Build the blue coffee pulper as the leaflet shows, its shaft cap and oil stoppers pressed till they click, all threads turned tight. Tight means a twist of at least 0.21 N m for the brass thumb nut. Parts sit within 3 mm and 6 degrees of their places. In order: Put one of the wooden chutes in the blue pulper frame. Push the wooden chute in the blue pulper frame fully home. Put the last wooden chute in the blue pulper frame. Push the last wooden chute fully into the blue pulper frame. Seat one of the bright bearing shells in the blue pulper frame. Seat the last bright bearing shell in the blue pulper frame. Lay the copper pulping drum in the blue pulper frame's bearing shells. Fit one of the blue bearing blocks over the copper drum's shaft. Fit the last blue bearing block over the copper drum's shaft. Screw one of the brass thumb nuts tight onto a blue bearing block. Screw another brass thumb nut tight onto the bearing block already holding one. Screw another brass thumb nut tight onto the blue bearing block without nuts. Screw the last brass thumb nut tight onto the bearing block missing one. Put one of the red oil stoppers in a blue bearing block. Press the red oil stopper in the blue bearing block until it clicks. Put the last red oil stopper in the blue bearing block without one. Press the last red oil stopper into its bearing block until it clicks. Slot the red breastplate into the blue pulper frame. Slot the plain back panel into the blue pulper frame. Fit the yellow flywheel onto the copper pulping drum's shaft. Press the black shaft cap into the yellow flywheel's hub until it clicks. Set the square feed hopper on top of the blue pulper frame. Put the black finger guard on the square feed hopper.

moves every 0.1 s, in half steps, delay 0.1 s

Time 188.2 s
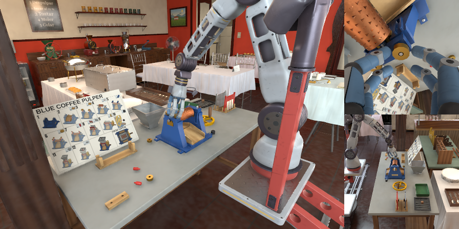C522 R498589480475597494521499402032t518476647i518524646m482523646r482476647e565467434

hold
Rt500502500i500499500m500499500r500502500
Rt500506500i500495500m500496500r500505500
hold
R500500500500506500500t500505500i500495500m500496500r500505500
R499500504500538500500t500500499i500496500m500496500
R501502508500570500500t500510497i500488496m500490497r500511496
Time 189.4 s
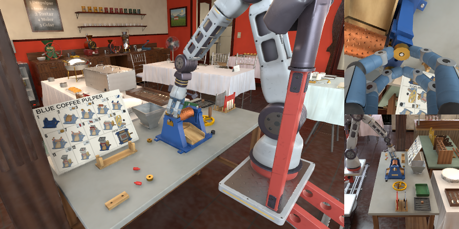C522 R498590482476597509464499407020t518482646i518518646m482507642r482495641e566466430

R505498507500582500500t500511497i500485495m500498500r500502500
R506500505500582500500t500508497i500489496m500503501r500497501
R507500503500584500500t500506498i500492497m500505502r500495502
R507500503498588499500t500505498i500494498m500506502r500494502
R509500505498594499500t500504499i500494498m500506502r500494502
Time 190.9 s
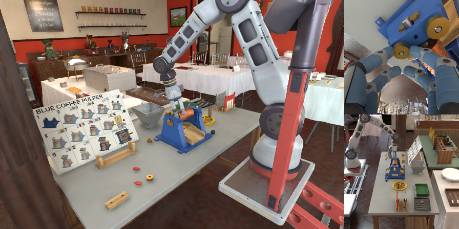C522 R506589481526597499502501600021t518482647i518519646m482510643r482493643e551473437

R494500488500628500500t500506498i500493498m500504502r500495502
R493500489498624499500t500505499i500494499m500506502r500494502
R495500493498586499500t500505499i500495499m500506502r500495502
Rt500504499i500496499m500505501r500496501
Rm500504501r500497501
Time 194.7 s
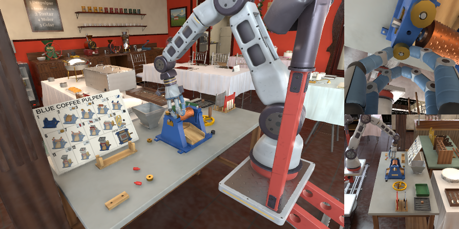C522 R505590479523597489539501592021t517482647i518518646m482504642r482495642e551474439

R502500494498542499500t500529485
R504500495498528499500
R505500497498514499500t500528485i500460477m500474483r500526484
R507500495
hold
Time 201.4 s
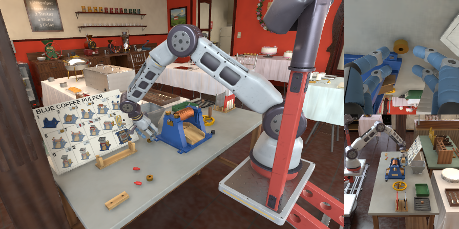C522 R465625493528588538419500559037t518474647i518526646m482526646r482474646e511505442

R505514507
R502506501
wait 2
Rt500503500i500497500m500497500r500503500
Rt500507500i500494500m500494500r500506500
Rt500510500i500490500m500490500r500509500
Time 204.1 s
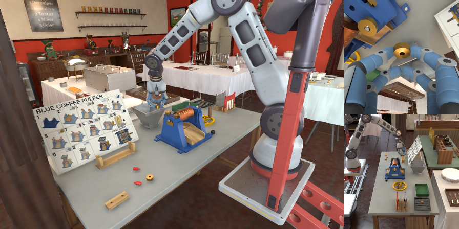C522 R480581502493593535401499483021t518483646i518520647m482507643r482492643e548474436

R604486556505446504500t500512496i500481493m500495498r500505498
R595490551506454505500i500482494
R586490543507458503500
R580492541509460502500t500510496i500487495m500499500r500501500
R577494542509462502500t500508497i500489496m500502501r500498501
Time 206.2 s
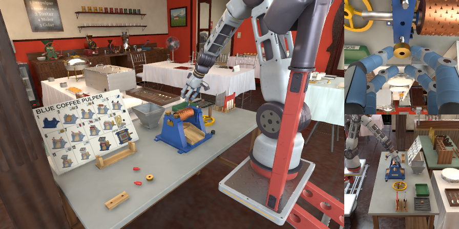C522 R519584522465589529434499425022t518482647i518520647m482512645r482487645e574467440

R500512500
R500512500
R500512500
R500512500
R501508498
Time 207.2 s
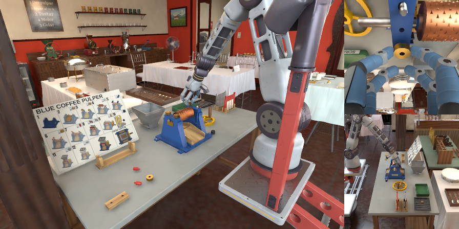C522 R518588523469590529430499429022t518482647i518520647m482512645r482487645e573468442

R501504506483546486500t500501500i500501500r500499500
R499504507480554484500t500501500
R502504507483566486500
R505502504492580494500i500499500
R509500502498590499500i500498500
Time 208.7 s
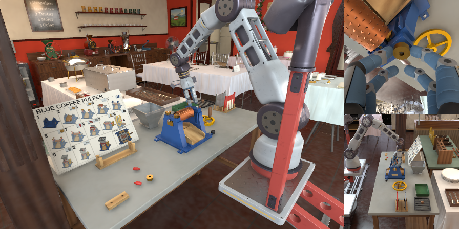C522 R525589520527596500501500600024t519481647i518521647m482512645r482486645e556478455

R493500489502624501500t500505499
R492500491500624500500
R488502493500624500500i500497499
R488500496500624500500t500505498
R487500497502624501500t500506498
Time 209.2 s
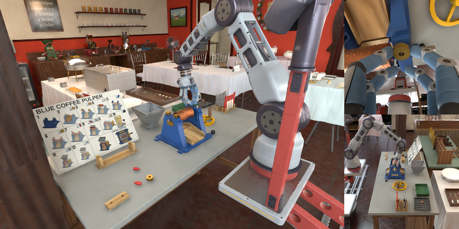C522 R522589517514596477588499548023t518481647i518521647m482512645r482486645e557481461

R487500500502624501500
R487500503502624501500
R488500506500624503500i500496499
R491500508502624501500
R492500509502624501500
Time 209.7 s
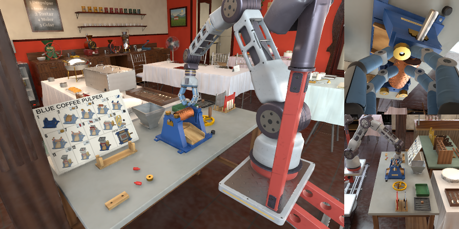C522 R518589517487597478585499447023t518481647i518521647m482512645r482486645e563479460

R494500508502594501500t501506498
R499500504502548501500i500495498
R500500503500514500500
Rt500506498
hold
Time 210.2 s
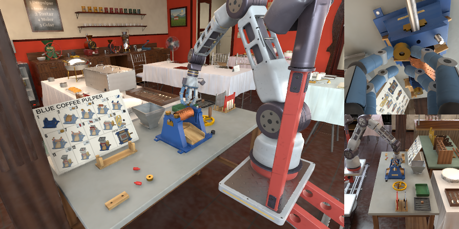C522 R517589518478597488547499412023t519482647i518521647m482512645r482486645e567475456

Rt500503498i500497499m500502500r500498500
Rt500499498i500501499m500506500r500495500
R501498498500490500500t500497499i500503499m500510501r500492501
R504494495500448500500t500497499i500504499m500509501r500492501
R506490492499402502500i500504500m500507501r500494501
R509490492499376502500t500497500
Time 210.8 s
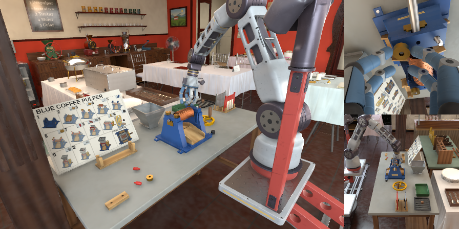C522 R518588518480597485558500419028t518479646i518523646m482520646r482480646e566476457

R513490493499372502500t500498501i500500501r500498501
R514494496500372500500
R513498500500372500500
R513500503498372499500m500501500
R512500504498372499500
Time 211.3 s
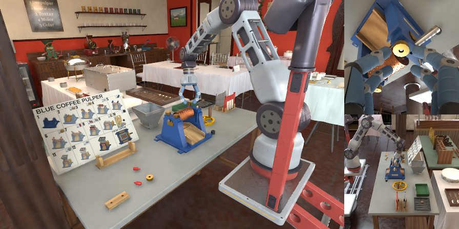C522 R521587516503597475599500514032t518476647i518525647m482523646r482476647e560480461

R509502508500372500500
R508500509500372500500
R507500511500372500500
R504500514500372500500
R500500513499372502500
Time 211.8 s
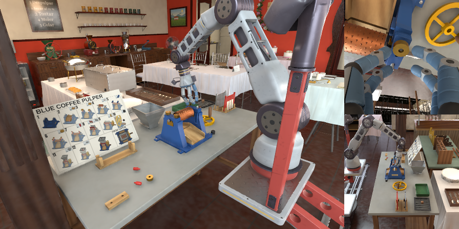C522 R524587519525597492532500595032t518476647i518524647m482524646r482476647e556479457

R497498513500372500500
R494498513500372500500
R491500511500372500500
R491500508500378500500
R489500507500382500500
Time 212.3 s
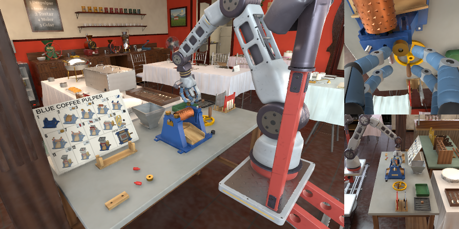C522 R523587523519597518429500571032t518476647i518524647m482524646r482476647e560474449

R489500504499390502500
R489500501499398502500
R490498500500406500500
R491500498500408500500
R491500498500410500500
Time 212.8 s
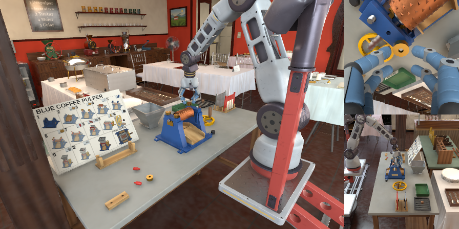C522 R520587524497597525401500486032t518476647i518524647m482524646r482476647e566471445

R493502497500412500500
R492504494500412500500
R495506493499412502500
R496508492499408502500
R498508490500402500500
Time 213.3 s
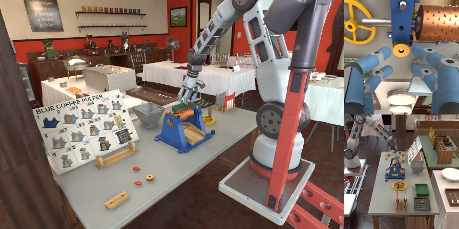C522 R517587523480597516439500421032t518476647i518524647m482524646r482476647e568471447

R496508489500402500500
R497506495500432500500
hold
R500500500500494500500
R501500498
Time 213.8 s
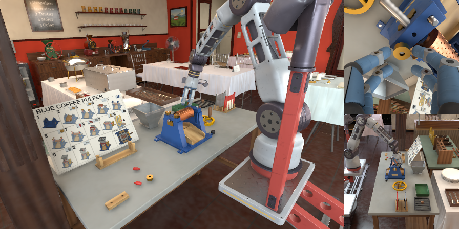C522 R517589520474597501497500400032t518476647i518524647m482524646r482476647e568473452

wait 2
Rt500501500i500498500m500499500r500502500
Rt500505500i500495500m500496500r500505500
Ri500495500r500505500
R500500500500508500500t500505500i500495500m500496500r500505500
R502500504500540500500t500503500i500496500m500496500
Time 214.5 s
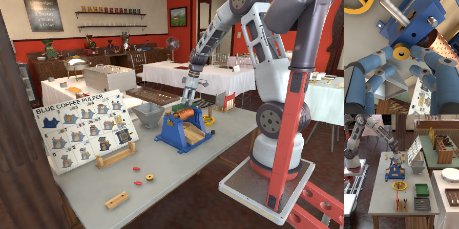C522 R517589520474597501497500400024t518480647i518521647m482521646r482480647e568473452

R502498507500576500500t500509496i500487495m500488496r500512495
R504498508500594500500t500517492i500475489m500477490r500524489
R504500508501594498500t500520491i500471486m500475488r500526487
R507498508501590498500t500518492i500476489m500486493r500514493
R506498505500588500500t500517493i500476490m500491496r500509496
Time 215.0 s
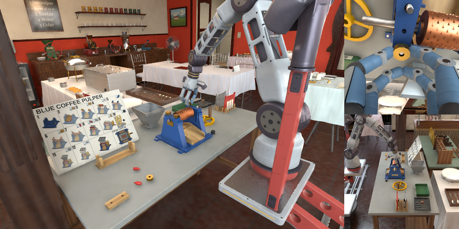C522 R518589522479597514442500418020t518482646i518518646m482507641r482495641e568471448

R506498505500588500500t500515495i500479492m500493498r500507498
R507498503500590500500t500514496i500481493m500495499r500505499
R509498502501592498500t500513496i500483494m500496499r500503499
R510498500501594498500t500511496i500485495m500498499r500501499
R510500500500596500500t500508497i500489496m500502501r500497501
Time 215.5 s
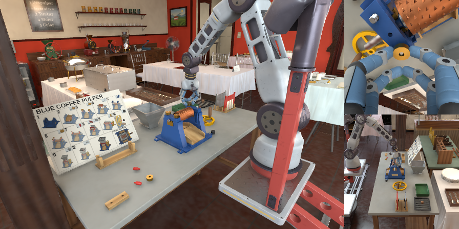C522 R520589524495597525402500481020t518482647i518518647m482507643r482495642e565471446

R511500499500604500500t500506498i500492498m500505502r500495502
R511500496500612500500t500504498i500495498m500507502r500493502
R511500493501620498500m500507502r500493502
R509500492501626498500t500503499i500496499m500506502r500495502
R508500491500628500500t500506498i500492497m500501500r500500501
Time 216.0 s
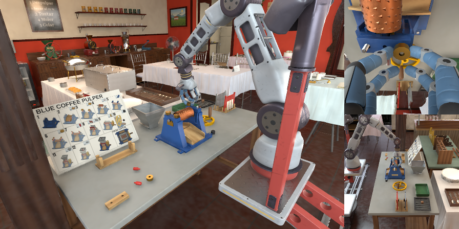C522 R524589523520597517433500574022t518481647i518520647m482514645r482487644e560474449

R506500487500628500500t500509497i500487496m500493498r500507498
R503500487500628500500t500513495i500483494m500488495r500512495
R498500486500630500500m500490496
R497500487500630500500t500510496i500486495m500497498r500503498
R494500488500628500500t500508497i500489496m500502501r500498501
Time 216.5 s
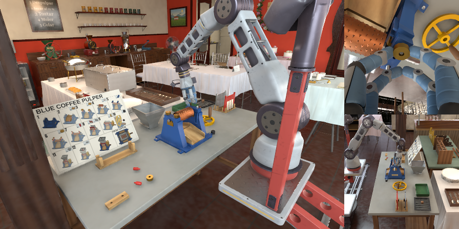C522 R524589519524597490537500593021t518482647i518519646m482508642r482494642e556480457

R492500491500628500500t500507498i499490497m500503502r500497502
R489500491500630500500
R488500496500630500500i499491497m500502501r500498501
R487500497500628500500t500507498i499492498m500502501r500498501
R487500500500628500500t500506498i499493498m500503501r500497501
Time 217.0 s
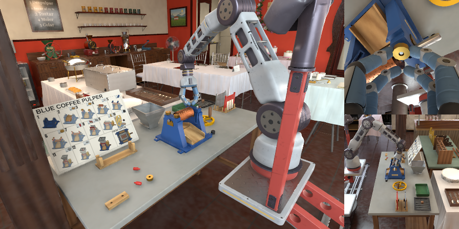C522 R521589516503597474600500509022t518481647i518519647m482510644r482491644e560481462

R487500503500628500500t501505498i499494498m500504501r500496501
R489500507500628500500i499495499
R491500508500626500500i499495498
R495500506500590500500t500507497i499492497m500498499r500502499
R497500503500542500500t500510497i499487496m500493498r500507498
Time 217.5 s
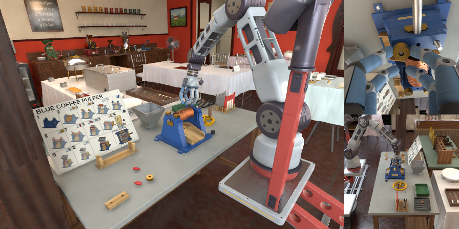C522 R517589518478597485554499416022t519481647i518519647m482514645r482488645e566476458

Rt500513496i499485495m500491497r500509497
Rt500513495i499484494m500491496r500509496
Rt500511496i499486495m500497498r500503498
Rt500507498i500491498m500499500r500501500
Rt500501500i500498500m500501501r500499501
R503498497500482500500t500499500i500501500m500501501r500499501
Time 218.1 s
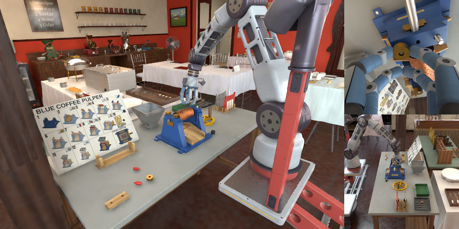C522 R517589518477597487547499412021t519481647i518519647m482508643r482494642e567475456

R505494494500436500500m500501500r500499500
R506492492500394500500t500500499i500501499m500502500r500498500
R509490492500376500500t500500499i500501500m500502500r500498500
R512490494500372500500t500496499i500504499m500505500r500495500
R515492497500372500500t500495500i500505500m500510502r500488502
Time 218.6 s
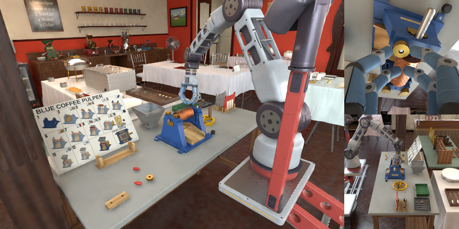C522 R519587516491597476593500463026t519479647i518521647m482510643r482492643e564478460

R513498500500372500500t500496500i500504500m500511502r500487502
R513500503497372500500t500499500i500501500m500509502r500489502
R511500506498372499500t500501500m500506502r500493502
R511502509500372500500
R508500509500372500500m500502501
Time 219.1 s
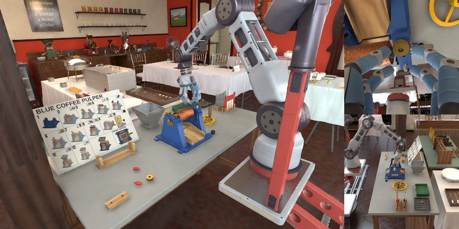C522 R523586517518597481574500567033t519475646i518525647m482522646r482478646e558480460

R506500512500372500500
R503500513500372500500m500501500r500499500
R500500513500372500500
R497500513500372500500
R494498513500372500500
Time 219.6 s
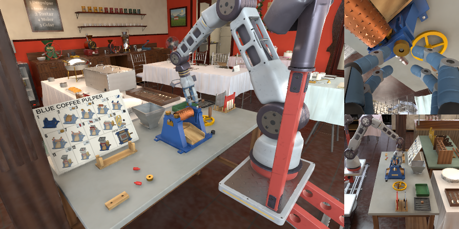C522 R525587521525597507473500596032t519476646i518524646m482524647r482476646e557477454

R492500509500374500500
R491500508500378500500
R491500505499384502500
R489500504500392500500
R489500501500400500500
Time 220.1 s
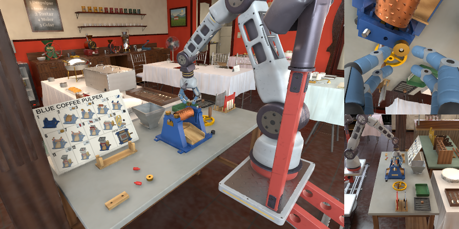C522 R522587524506597525403500524032t519476646i518524646m482524647r482476646e563472446

R490500500500406500500
R491498498500410500500
R493500497500410500500
R491502495500410500500
R494504495500410500500
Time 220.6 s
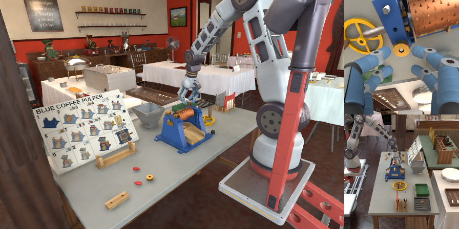C522 R519587523486597522415500447032t519476646i518524646m482524647r482476646e567470445

R493506492500412500500
R496508492498408499500
R495510491498402499500
R496508492499406502500
R498506493499440502500
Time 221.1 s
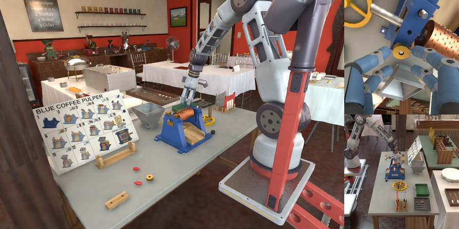C522 R517588521475597505479500402032t519476646i518524646m482524647r482476646e569472450

R500502497
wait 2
R500500500500500500500t500502500i500498500m500498500r500502500
Rt500505500i500495500m500495500r500505500
hold
R502500501500508500500t500505500i500495500m500495500r500505500
